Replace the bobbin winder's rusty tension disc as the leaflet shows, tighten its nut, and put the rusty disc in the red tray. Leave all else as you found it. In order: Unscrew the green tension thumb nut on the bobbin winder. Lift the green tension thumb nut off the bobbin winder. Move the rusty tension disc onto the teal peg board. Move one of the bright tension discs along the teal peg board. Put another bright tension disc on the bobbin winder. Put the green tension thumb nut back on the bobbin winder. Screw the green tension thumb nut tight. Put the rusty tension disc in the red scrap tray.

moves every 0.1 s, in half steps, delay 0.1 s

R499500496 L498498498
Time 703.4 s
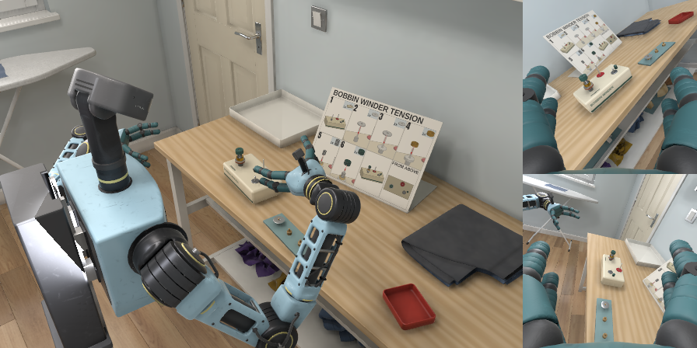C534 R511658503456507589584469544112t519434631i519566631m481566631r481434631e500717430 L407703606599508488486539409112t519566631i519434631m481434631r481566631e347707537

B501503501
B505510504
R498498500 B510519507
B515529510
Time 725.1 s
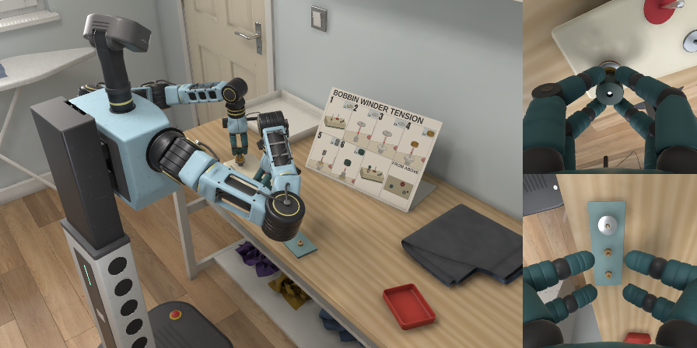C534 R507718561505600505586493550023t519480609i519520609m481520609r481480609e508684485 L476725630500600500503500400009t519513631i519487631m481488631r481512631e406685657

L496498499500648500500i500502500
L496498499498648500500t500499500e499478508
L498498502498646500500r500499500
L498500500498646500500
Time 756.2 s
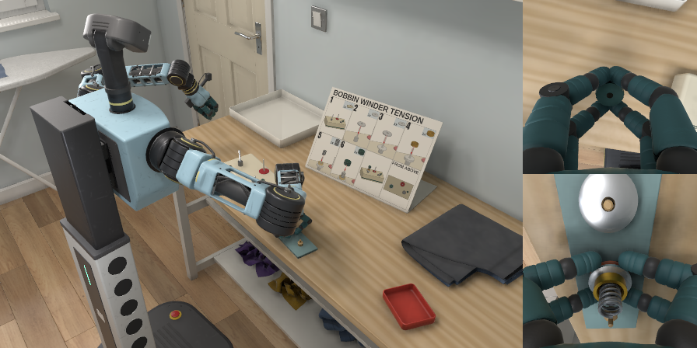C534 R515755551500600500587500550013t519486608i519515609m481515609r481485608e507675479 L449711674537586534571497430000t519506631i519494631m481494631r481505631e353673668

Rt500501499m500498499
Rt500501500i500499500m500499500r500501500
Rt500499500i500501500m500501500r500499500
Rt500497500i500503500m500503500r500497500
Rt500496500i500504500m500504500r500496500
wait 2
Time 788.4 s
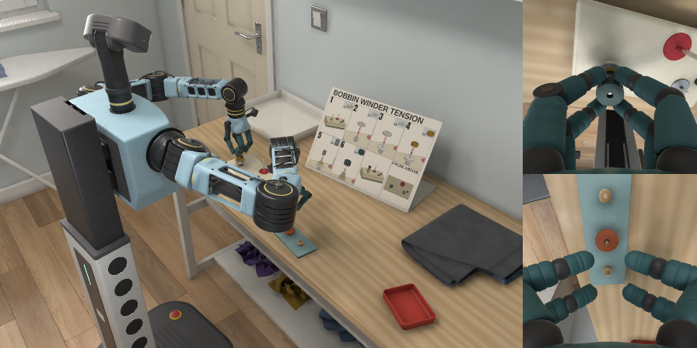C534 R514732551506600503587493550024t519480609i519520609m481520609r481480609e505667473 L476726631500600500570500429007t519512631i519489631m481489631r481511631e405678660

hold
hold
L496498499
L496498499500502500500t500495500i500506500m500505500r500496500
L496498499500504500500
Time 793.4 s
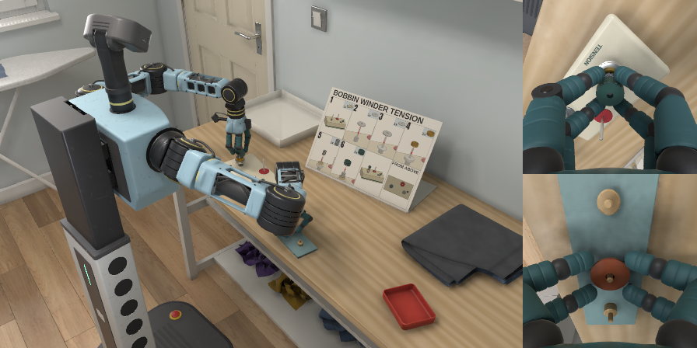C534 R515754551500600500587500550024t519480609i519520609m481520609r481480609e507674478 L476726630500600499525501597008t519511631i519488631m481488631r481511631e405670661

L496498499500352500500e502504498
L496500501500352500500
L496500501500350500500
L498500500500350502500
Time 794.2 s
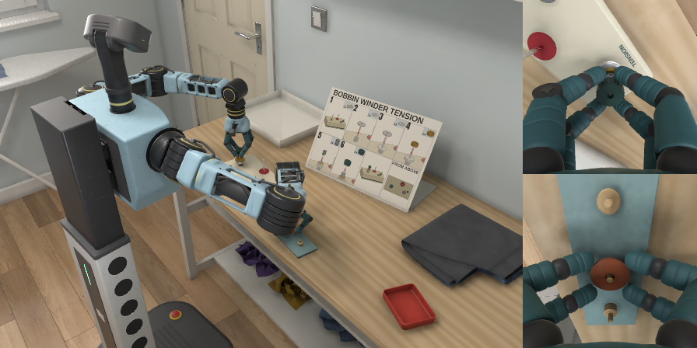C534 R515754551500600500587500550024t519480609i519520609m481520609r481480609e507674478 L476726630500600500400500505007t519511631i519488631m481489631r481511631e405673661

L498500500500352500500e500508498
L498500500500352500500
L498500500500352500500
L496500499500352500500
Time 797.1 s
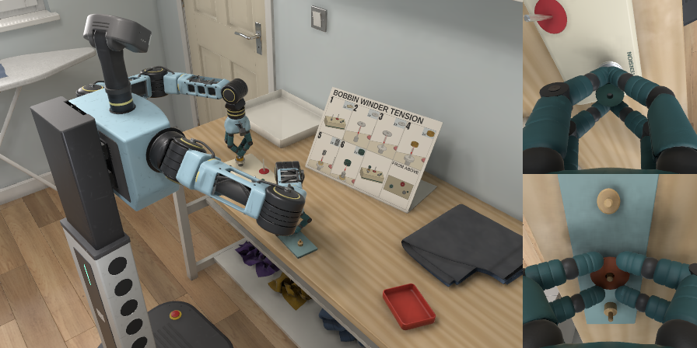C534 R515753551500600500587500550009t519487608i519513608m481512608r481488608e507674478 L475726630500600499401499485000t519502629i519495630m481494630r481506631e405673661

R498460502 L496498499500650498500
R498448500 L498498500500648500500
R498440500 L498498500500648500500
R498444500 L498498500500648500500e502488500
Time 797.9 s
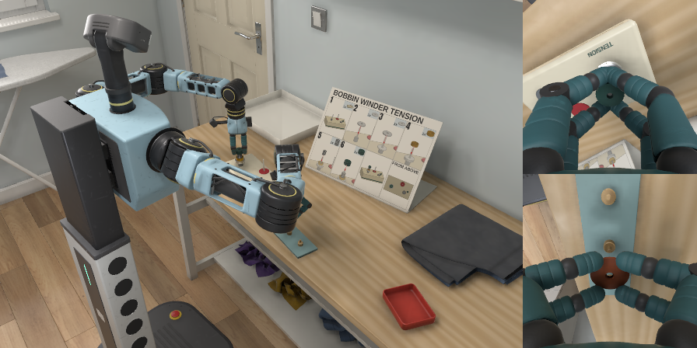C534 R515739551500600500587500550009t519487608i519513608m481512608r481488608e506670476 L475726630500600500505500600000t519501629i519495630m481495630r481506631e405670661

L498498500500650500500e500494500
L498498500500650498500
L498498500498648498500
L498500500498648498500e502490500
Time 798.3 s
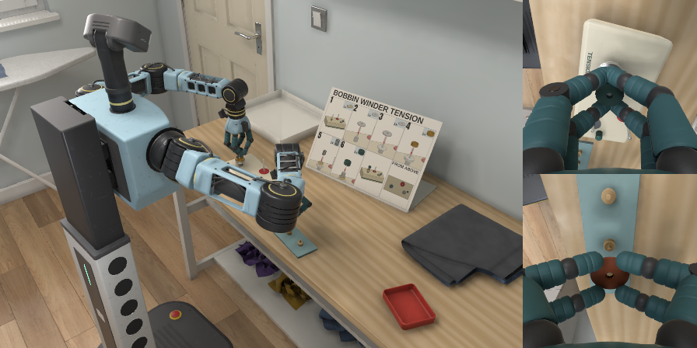C534 R515739551500600500587500550009t519487608i519513608m481512608r481488608e506670476 L476726630499600500581501559000t519501629i519494631m481494630r481506631e406670661

L498500500500640500500
L496498499500600500500
hold
hold
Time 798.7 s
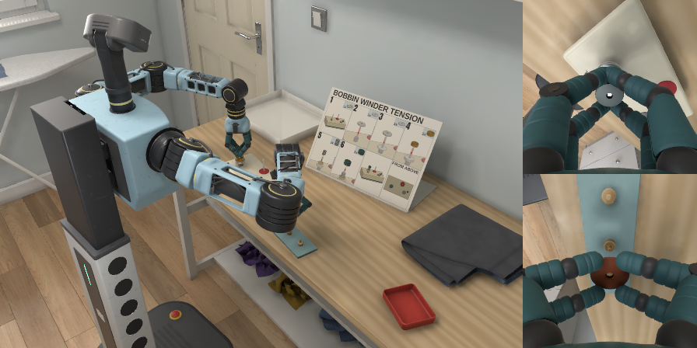C534 R515739551500600500587500550009t519487608i519513608m481512608r481488608e506670476 L476726630499600500599501483000t519501629i519494630m481494630r481506631e406668661

L498498500500504498500
hold
hold
R510494487500514498500 L498500500500498500500t499497498i500510495m500511495r500489494
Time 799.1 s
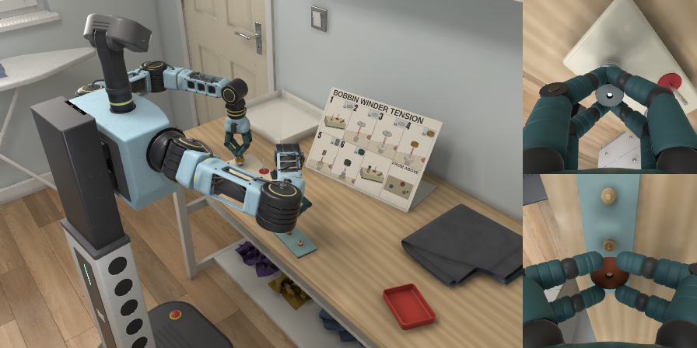C534 R515739551500600500587500550009t519487608i519513608m481512608r481488608e506670476 L476726630500600499597500475000t519501629i519495630m481494630r481506631e405668661

R524490473499530496500 L498500500500488500500t499502500i500504498m500504498r500495497
R543482453499550494500 L498498500500448500500t499507502i500497500m500497500r500502500
R557478439499564490500 L498498500500402500500t499509502i500494501m500495501r500505500
R564476430500574488500 L498498500500368500500t499509502i500492501m500495500
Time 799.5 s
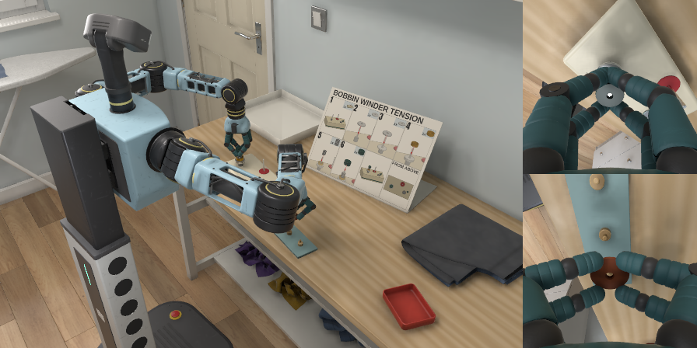C534 R518737547502600499593498537009t519487608i519513608m481512608r481488608e504668473 L475726630500600499599500484000t519503629i519495630m481493631r481506631e405669661

R566476428500576488500 L496498499500356500500t500508502i500492502m500495501r500505501e500502500
R568474429502578488500 L496500499500352502500t500504501r500504501
R568474427504576486500 L496500499500352502500t500501500i500495501m500498500r500501500
R571478425504576484500 L498500500500352502500t500498499i500499500m500501500
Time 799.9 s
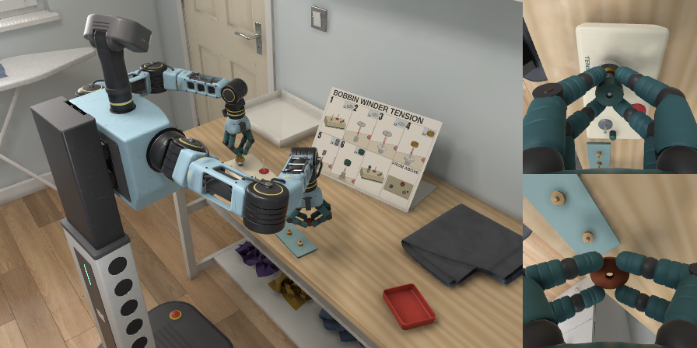C534 R530734535508600498599492493009t519487608i519513608m481512608r481488608e499662466 L475726630500600499579500561009t519513632i519488631m481488631r481511631e405670662

R571482423504576484500e473488478 L498500500500352500500i500502500e500504498
R575488419506576485500 L498500500500352500500
R578492416508576485500 L498498502500352500500
R583500410508574485500 L496498501500350502500
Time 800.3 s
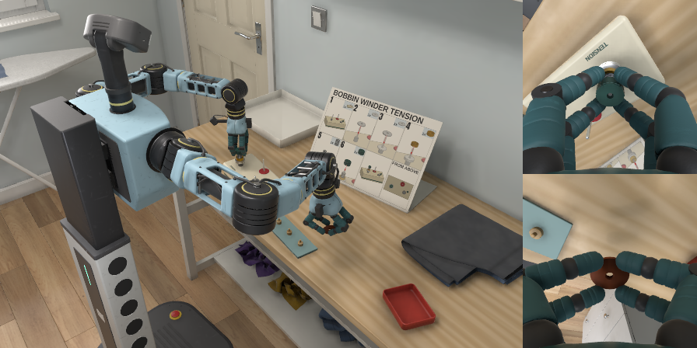C534 R543730522514599496585485449009t519487608i519513608m481512608r481487608e494659462 L476726630500600499503501600007t518511631i519488632m481489631r481511631e405671661

R585506407508574485500 L496498499500350502500e502504498
R588514405510570485500 L496500499500352502500
R587518407510568483500 L498500500500352500500
R587520407510566483500 L498500502500352500500
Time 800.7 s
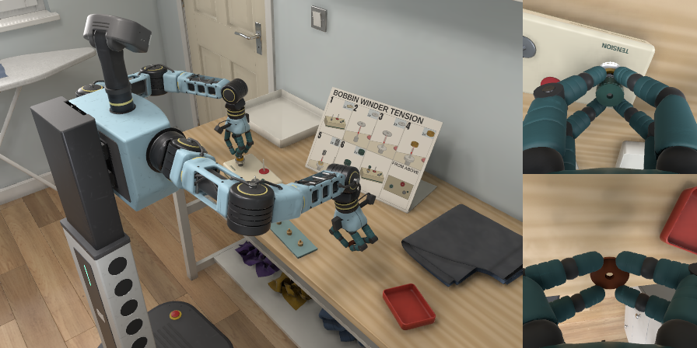C534 R559731506520598494553484417009t519487608i519513608m481512608r481487608e492658461 L475726630500600499424500565006t518511631i519489632m481489631r481511631e405672661

R587520407512566484500 L498498502500352500500
R590522405513564482500 L498498500500352500500e505506497
R590522405513564482500 L498498500500352500500
R587522407515562482500 L496500499500352500500
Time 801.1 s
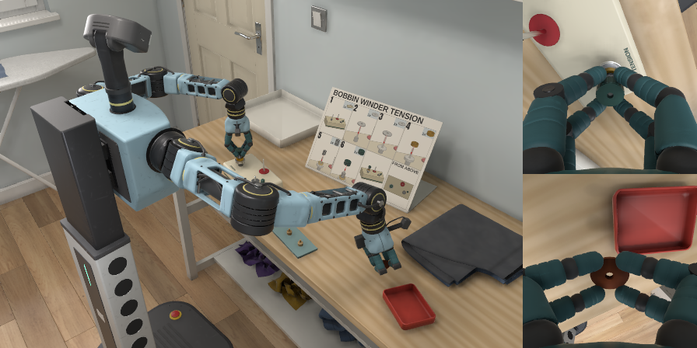C534 R575735490525597492515488402009t519487608i519513608m481512608r481487608e494660462 L476726630500600499401500483006t518511631i519489632m481489631r481511631e405674661

R581520412514560484500 L496500499500352502500
R566516428512548485500 L496500499500352502500e503510496
R547512448508536487500 L498498500500352500500
R526506471503520490500 L498498502502350500500
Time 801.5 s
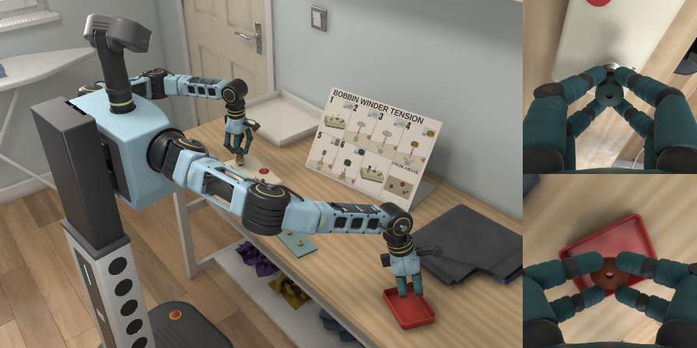C534 R589739474530595491479497402009t519487608i519513608m481512608r481487608e500664468 L476726630499600499451499413006t518511631i519489632m481489631r481511631e405676661

R510502487 L496500501502350500500e503510496
L496500499500352500500
L498500500500360500500
R498498502500500500500 L498500500500402500500
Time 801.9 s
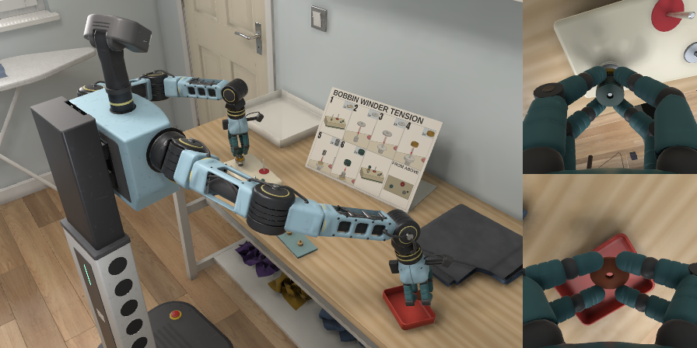C534 R593740470533594490470500405009t519487608i519513608m481512608r481487608e502666470 L475726630500600500537500407006t518511631i519489632m481489631r481511631e405677660

L496500499500448500500
hold
L496498499500496500500
hold
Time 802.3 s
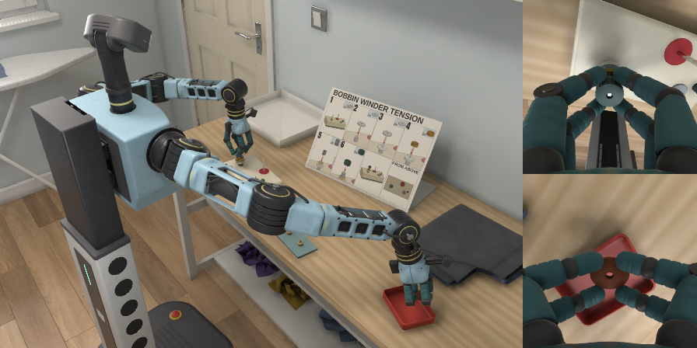C534 R593740470532594490470500405009t519487608i519513608m481512608r481487608e502666470 L475726630500600499573500431006t518511631i519489632m481489631r481511631e405679660

hold
R491508507t500504498i500495497m500494496r500506496 L498498500500502500500t500496500i500506499m500506499r500496500
R486520512500498500500t500506496i500491494m500490493r500509493 L498498500500512500500e504490501
R484532516r500510493 L498500500500552500500i500504500m500505500
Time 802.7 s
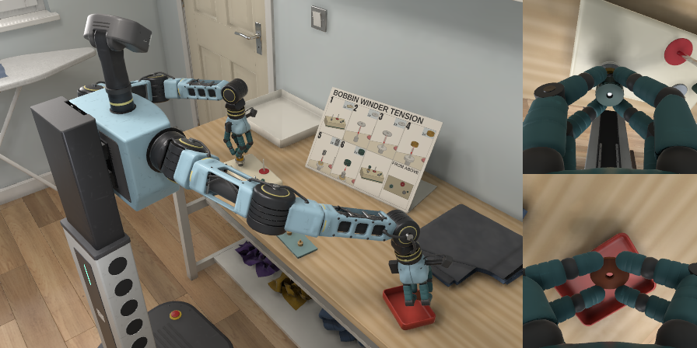C534 R593741471532594490470500405009t519488608i519513608m481512608r481488608e502666470 L475726630500600499572500431004t518510631i519490632m481491631r481510631e405679660

R484536516500496500500t500505497i500491495m500491494r500509494 L498500500500598498500t500495500i500500499m500504500r500496500
R486534512t500506497m500490494 L498500500500632498500t500499500i500503499m500501500r500499500
R491530509t500506496i500490494m500490493r500510493 L498500502500644498500t500494498i500512495m500509496r500490496
R495526505 L498500502500648500500t500489494i500521490m500518490r500482490e502484502
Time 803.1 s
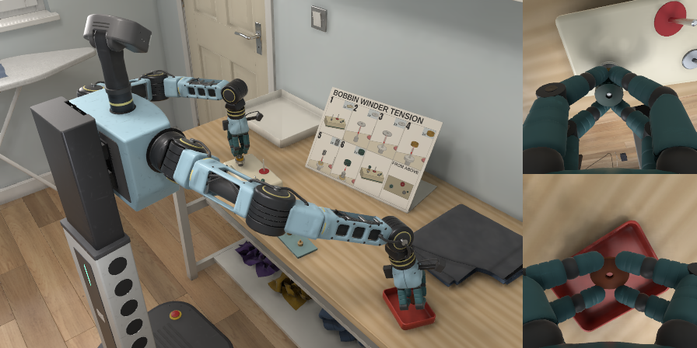C534 R591747473532594490472500404008t519488608i519512608m481512608r481488608e502667470 L475726630500600500524500403000t519507631i519491631m481494631r481508631e405677660

R495526503 L498500502500648500500t500486492i500525487m500522487r500477487
R496526501 L498498500500648500500
R496522499 L498498500498648500500
R496514499 L498498500498648500500
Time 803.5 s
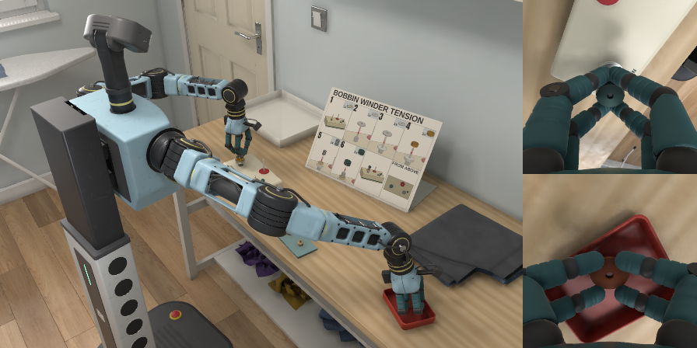C534 R590752474532594490472500404008t519488608i519512608m481512608r481488608e503668471 L476726630500600500440500420000t519505630i519495631m481495630r481506630e405675661

L496498499498648500500i500522487r500479488e504484501
L496498499500648500500
L496498499500648498500
L496498499500650498500
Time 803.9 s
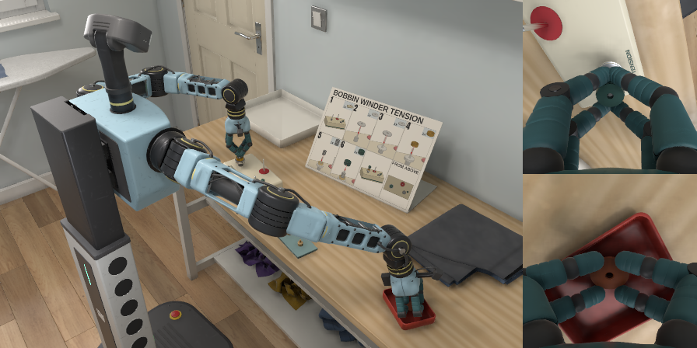C534 R590754474532594490472500404008t519488608i519512608m481512608r481488608e503669472 L476726630500600500400499496000t519505630i519495631m481495630r481506630e405673661

L496498499498650500500
L498498500500648500500
R498496500 L498498500500648500500e502488500
L496498499500648500500
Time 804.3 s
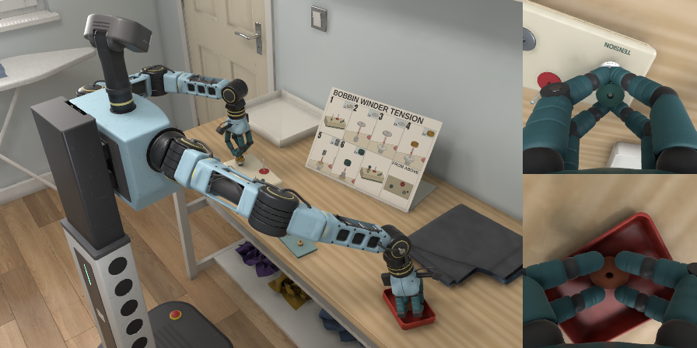C534 R590754474532594490472500404008t519488608i519512608m481512608r481488608e503669472 L476727630500600499434500575000t519505630i519495631m481495630r481506630e405672661

L496498501500648500500
L498498500500648500500
L498498500500648498500e504492499
L498498502500650498500
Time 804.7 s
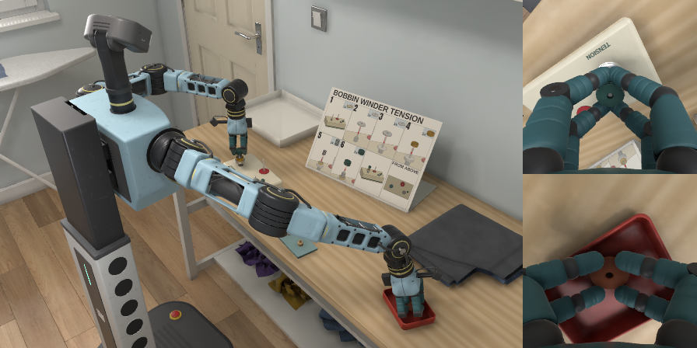C534 R591754474532594490472500404008t519488608i519512608m481512608r481488608e503669472 L476727630499600499516501599000t519505630i519495631m481496630r481506630e405671661

L498498502500650498500
L498498502500648500500
L498500500500648500500e504490499
L498500500500648500500
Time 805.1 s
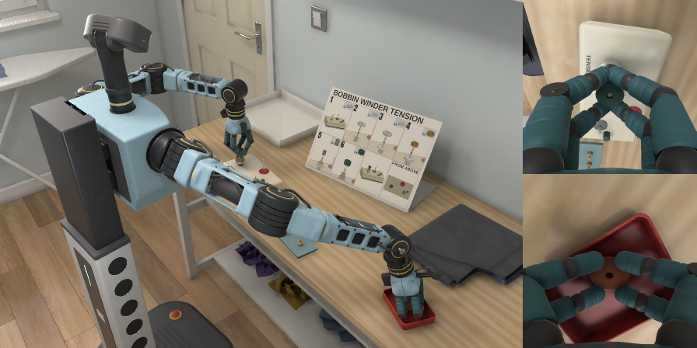C534 R590754474532594490472500404008t519488608i519512608m481512608r481488608e503669472 L475727630499600500586501550000t519505630i519494631m481496630r481506630e405670661

L498498500500640498500
L498498500498600498500
Lt499490495i500519489m500517490r500482490
L498498500500518500500t499488494i500522488m500519489r500480489
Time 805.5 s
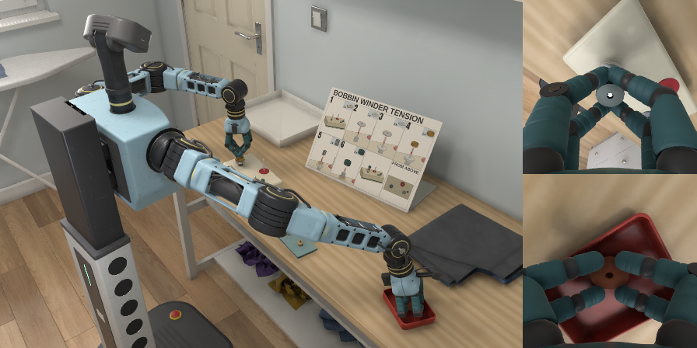C534 R590754474532594490472500404008t519488608i519512608m481512608r481488608e503669472 L475727630500600499598500480000t519504630i519494631m481496630r481506631e405669661

Li500523487m500520488r500479488
L498498500500502500500
hold
hold
hold
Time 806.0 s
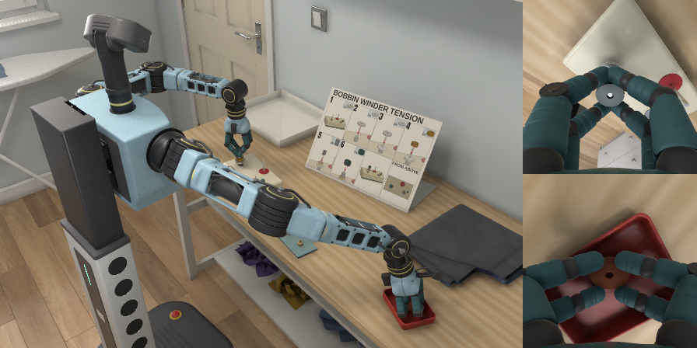C534 R590754474532594490472500404008t519488608i519512608m481512608r481488608e503669472 L475727630499600499597500476000t519504629i519494631m481496630r481507631e405669661

Rt500505497i500492494m500491494r500509494 Lt499491495i500519489m500516490r500482490
Rt500499499i500500498m500499498r500501498 Lt499504499i500504496m500501497r500497496
Rt500491500i500509500m500509500r500492500 Lt499519502i500485500m500482501r500515500
Rt500488501i500512501m500512501r500488501 Lt499522501i500479500m500476501r500521500
Rt500488501i500513501m500514501r500487501 Lt500522502i500478501m500476502
Rt500495501i500507501m500508501r500492501 Lt500511500i500487500m500486501r500512501
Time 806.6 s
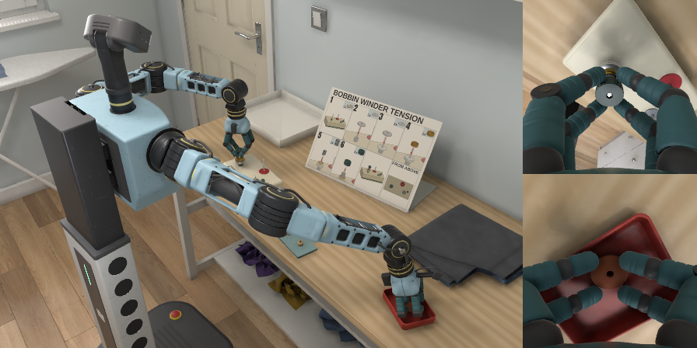C534 R590754474532594490472500404020t519481608i519518608m481517608r481483608e503669472 L476726630500600499597500476018t518518631i519484631m481485630r481516630e405669661

Rm500503500r500497500 Lt500504500
Li500499500m500499500
Lt500499500
hold
L498488500
L498470500
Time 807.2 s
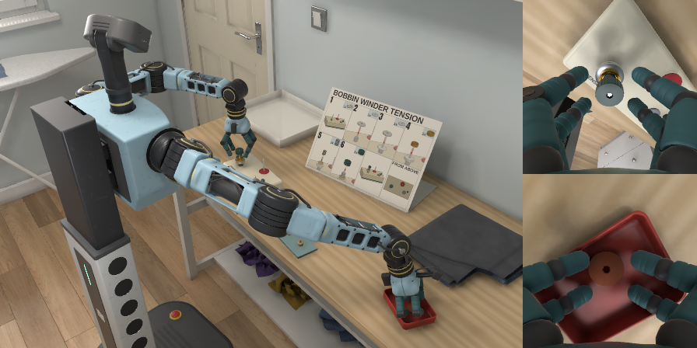C534 R590754474532594490472500404032t519476609i519525609m481525609r481475609e503669472 L475726630500600499597500476041t518528631i519472631m481472631r481528631e405669661

R498488500 L493450505503498494500
R496468499 L484436512506494485500
R488442502499498496500 L475436521510490473500
R473420506495494491500 L466444526511486463500
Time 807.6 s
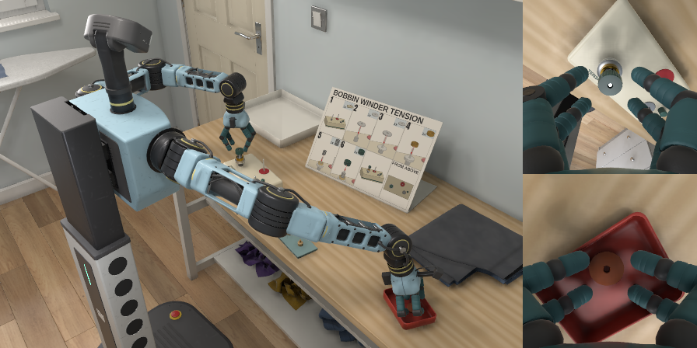C534 R591752474532594490472500404032t519476609i519525609m481525609r481475609e503669471 L475720631503600501597497477040t518528631i519472631m481472631r481528631e403666663

R454408514492488487500 L464456529514486459500
R433404519486482482500e426442437 L461464531512484457500e413488531
R426416522485480480500e421446443 L466470528511486461500
R435436519486482482500e431462456 L472476525509488467500
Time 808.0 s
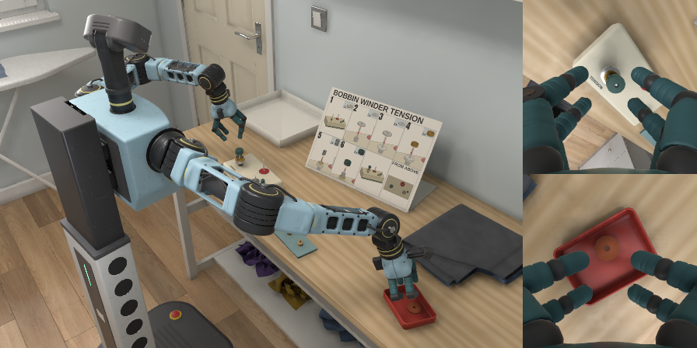C534 R584738476540591488478497403032t519476609i519525609m481525609r481476609e494660462 L470711636525596510596476484040t518528631i519472631m481472631r481528631e389663668

R456458514491488489500 L482484516505492478500
R477480507
R492492503 L497498504501498496500
hold
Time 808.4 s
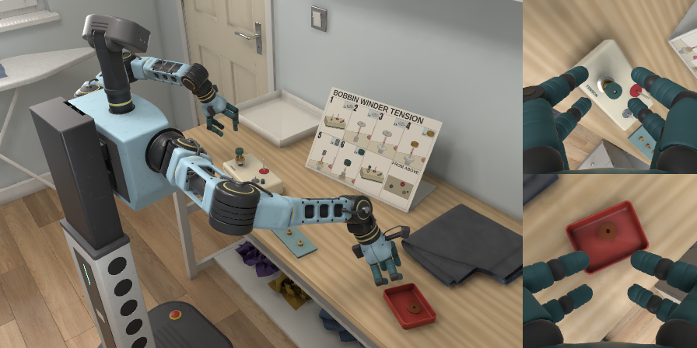C534 R576729478549586486485492401032t519476609i519525609m481525609r481476609e484654456 L467708639539591515592462488040t518528631i519472631m481472631r481528631e380663670

hold
hold
hold
hold
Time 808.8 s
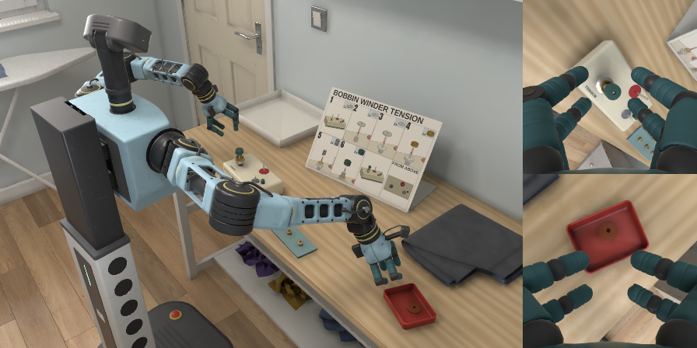C534 R576729478548586486485492401032t519476609i519525609m481525609r481476609e484654456 L467708640540591515592462488040t518528631i519472631m481472631r481528631e379663671

hold
hold
hold
hold
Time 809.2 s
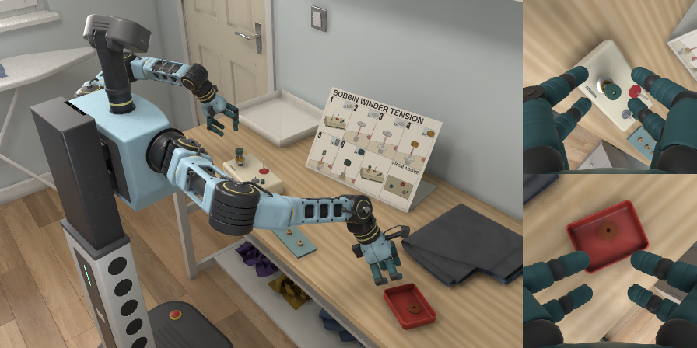C534 R576729478548587486485492401032t519476609i519525609m481525609r481476609e484654456 L467708640540591515592462488040t518528631i519472631m481472631r481528631e380663671

hold
hold
hold
hold
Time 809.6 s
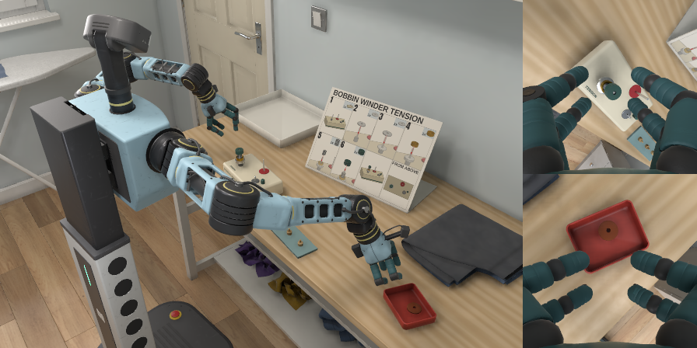C534 R576729478548587486485492401032t519476609i519525609m481525609r481476609e484654456 L467708640540591515592462488040t518528631i519472631m481472631r481528631e380663671

done
